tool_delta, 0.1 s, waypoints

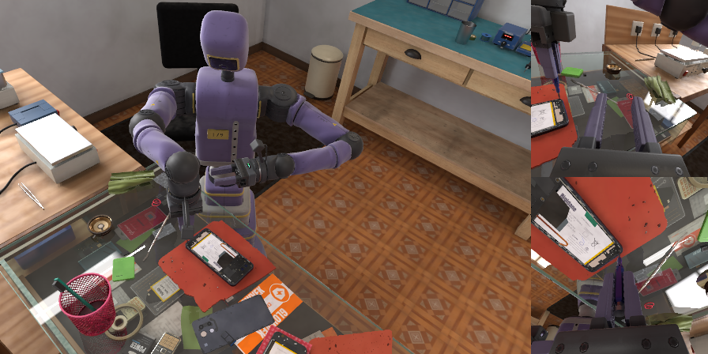R -116 703 552, -1 100 0, -94 -1 -33, 9. L -59 685 696, -95 0 -33, -33 0 95, 28. Camera 788, 6 69 72, 100 -9 0

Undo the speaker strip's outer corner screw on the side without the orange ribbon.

R500499498500501568491 L500500500
